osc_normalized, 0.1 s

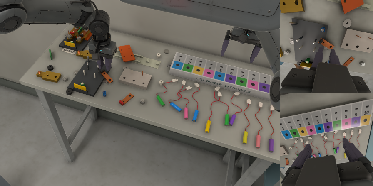R 367 -154 185, 0 0 -100, 0 -100 0, 94. L 238 329 78, 2 0 -100, 0 -100 0, 23. Base. Camera -435 -39 819, 61 20 -77, 33 -94 2

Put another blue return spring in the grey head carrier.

[0.000, 0.000, 0.000, 0.000, 0.000, 0.000, -1.00, -0.117, -0.043, -0.020, 0.000, 0.005, 0.000, 0.51, 0.000, 0.000, 0.000]
